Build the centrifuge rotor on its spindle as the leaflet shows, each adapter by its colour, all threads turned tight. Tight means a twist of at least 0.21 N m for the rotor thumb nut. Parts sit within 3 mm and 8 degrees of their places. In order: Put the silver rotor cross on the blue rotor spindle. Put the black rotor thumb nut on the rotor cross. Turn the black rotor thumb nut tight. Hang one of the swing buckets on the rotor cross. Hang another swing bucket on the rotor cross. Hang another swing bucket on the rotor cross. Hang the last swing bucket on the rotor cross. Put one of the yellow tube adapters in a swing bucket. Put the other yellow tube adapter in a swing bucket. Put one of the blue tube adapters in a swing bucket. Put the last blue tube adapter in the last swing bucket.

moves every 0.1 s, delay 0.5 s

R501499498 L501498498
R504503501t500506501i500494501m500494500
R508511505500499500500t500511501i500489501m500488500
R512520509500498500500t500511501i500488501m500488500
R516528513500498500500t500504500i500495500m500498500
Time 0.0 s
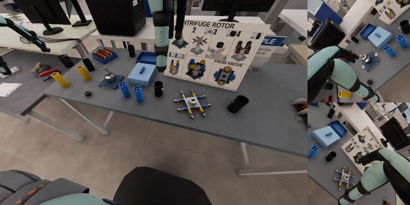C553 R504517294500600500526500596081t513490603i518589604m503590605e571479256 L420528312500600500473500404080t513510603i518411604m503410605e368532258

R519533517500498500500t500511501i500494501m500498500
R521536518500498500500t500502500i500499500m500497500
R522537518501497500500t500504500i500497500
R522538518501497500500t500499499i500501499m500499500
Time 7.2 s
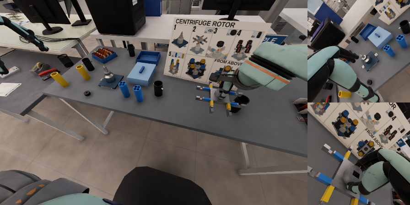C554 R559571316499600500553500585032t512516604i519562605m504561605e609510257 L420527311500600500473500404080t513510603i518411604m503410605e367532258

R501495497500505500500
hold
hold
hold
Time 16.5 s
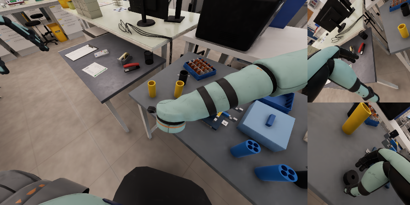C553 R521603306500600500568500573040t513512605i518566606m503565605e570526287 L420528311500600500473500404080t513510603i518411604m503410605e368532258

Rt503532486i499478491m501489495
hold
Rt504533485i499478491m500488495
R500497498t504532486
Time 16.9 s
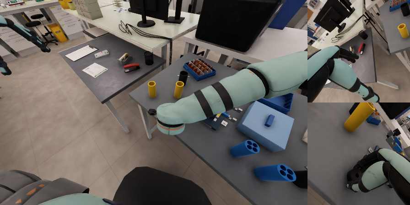C553 R522605306500600500568500573026t513519605i518558606m503558606e570526288 L421528312500600500473500404080t513510603i518411604m503410605e368532258

R501488499500499500500t504531487i498479492m500489496
R503476500500498500500t503528489i498481493m501490496
R507465500500495500500t503526490i499482494
R512458501500491500500t502524491i500483494m501491497
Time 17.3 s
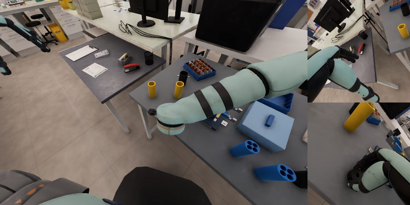C553 R522605306500600500568500573023t513521604i518557605m504557605e570526288 L420528311500600500473500404080t513510603i518411604m503410605e368532258

R520457503500485500500t502523492i500484495m501492497
R527461505500479500500t502522492i499485495e547482471
R531469506500477500500
R532477507500476500500
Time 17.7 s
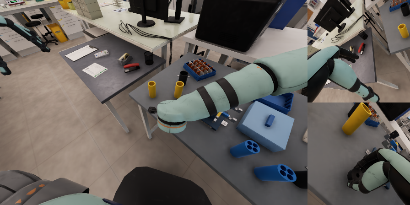C553 R522598306500600500566500575023t513521604i517557605m502557605e574519285 L420528311500600500473500404080t513510603i518411604m503410605e368532258

R531482507500476500500t502522493
R530486505500476500500t502524492i499484495
R531488506500476500500
R531490506500477500500
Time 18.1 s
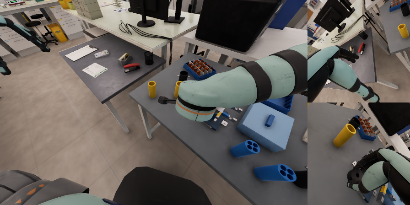C554 R533579308500600500540500591024t513521604i518557605m503557605e593510272 L420528311500600500473500404080t513510603i518411604m503410605e368532258

R529492506500478500500
R526495506500480500500
R520501504500485500500
R513505502500490500500
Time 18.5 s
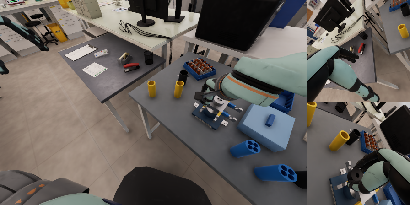C554 R545573311500600500508500600024t513521604i518557605m503557605e611512255 L420527311500600500473500404080t513510603i518411604m503410605e367532258

R506504500500495500500
R502501499
hold
hold
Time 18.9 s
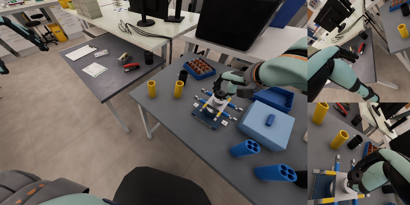C553 R557571314500600500477500597024t513521604i518557605m503557605e620516244 L420527311500600500473500404080t513510603i518411604m503410605e367532258

R499500498501500501500
R498501497501500502500
R499503498500500502500
R500504499
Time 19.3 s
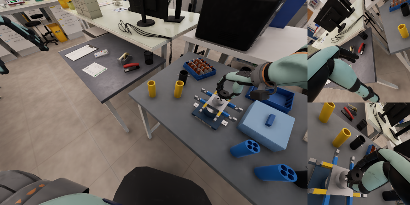C554 R559573315500600500470501595024t513521604i518557605m503557605e621517243 L420527311500600500473500404080t513510603i518411604m503410605e367532258

R500505499
R500505499
hold
hold
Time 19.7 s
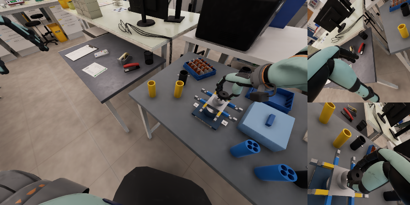C553 R559574314498600500470499595024t513521604i518557605m503557605e621518243 L420527311500600500473500404080t513510603i518411604m503410605e367532258

Rt501525491i499483494
Rt501526491m501492497
R501501499500501500500t501524492i499484495
R501501499500506500500t501521493i499486495m501493498
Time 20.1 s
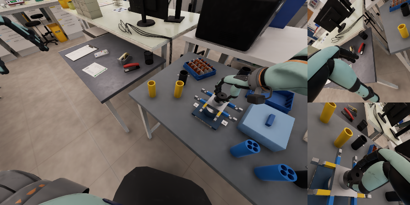C553 R559576315498600500470499595024t513521604i518557605m503557605e621519243 L420528311500600500473500404080t513510603i518411604m503410605e368532259

R501501499500514500500t501519494i500487496m501494498
R499499499500531500500t502518495i500488496
R499498500500547499500t502517495
R499498500500554499500t503517495e470483538
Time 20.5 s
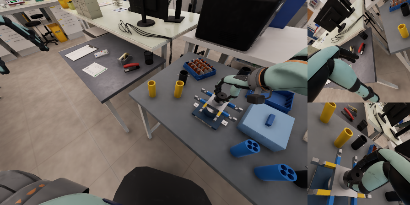C553 R559576315498600500471499596024t512521604i518557605m503557604e621519243 L420528311500600500473500404080t513510603i518411604m503410605e368532259

R499497501500556499500t504519495
R500497501499556499500t505522494i498487496m500492498
R501497500499556499500t506525492i498485495m500491497
R501497500499556498500t506527491i498483495m500489497
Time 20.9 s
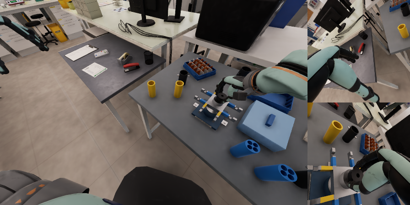C553 R559576315498600500515500599024t510520604i519556605m504558605e617517250 L420527311500600500473500404080t513510603i518411604m503410605e367532258

R501497500500556499500t505526491i499484495m501490497
R501497499500556499500t505525492
R501497499500556499500t505522493i500486495m501491497
R501497499500555500500t505519494i499488496m501492497
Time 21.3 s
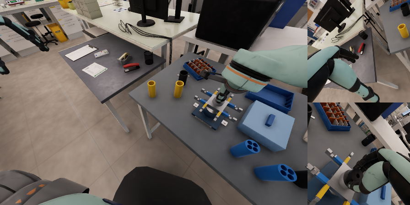C553 R559576315499600500590501544024t511520604i518556605m503557605e601510266 L420528311500600500473500404080t513510603i518411604m503410605e367532258

R501498499500555500500t505516496i499490497m500493498
R501498499500556500500t505514497i499491498m500494498e497513508
R501497499500556500500t504513497i499491498
R501498498500555500500t504512498e513520501
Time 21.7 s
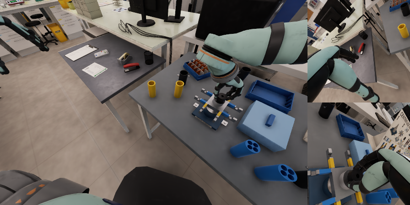C553 R560576315500600500596500471024t511520604i518556605m503557606e589512275 L420528311500600500473500404080t513510603i518411604m503410605e367532258

R501498498501555500500t503511498
R501498498501556501500m501494498
R501498498500554501500
R501498498500540501500t501511497i499491497
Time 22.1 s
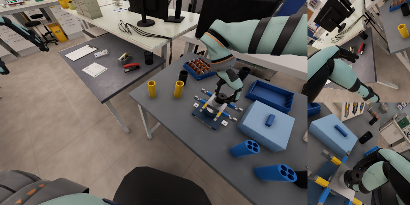C553 R560576315501600500532500405025t513521604i518558606m503558606e589518278 L420528311500600500473500404080t513510603i518411604m503410605e368532258

R501498499500524501500t501508498i499493498m500496498
R501498499500507501500t501503500i500498500m500499500
R501498499500490501500t501500500i500501500m500501500
R501498500500471501500t501499500i500501500m500501500
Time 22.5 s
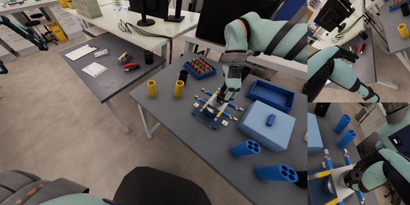C554 R560576314501600500454500411025t513520605i518557606m503558606e601532274 L420527311500600500473500404080t513510603i518411604m503410605e367532258

R501498500500457500500t500498500i500502500m500502500
R500498500501451500500t500497500i500502500m500502500
R500498500501449500500t500494500i500506500m500505500
R500498500500449500500t499496499m501505499
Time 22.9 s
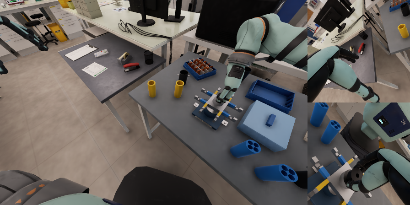C554 R560576314500600500455500411027t513519605i518559606m503559606e604534273 L420527311500600500473500404080t513510603i518411604m503410605e367532258

R500498500500449500500t499498499i500503499m501503499
R500498499500449499500t499500500i500500499
R500498499500449499500m500499500
R500498499500449500500t500501500i500499500
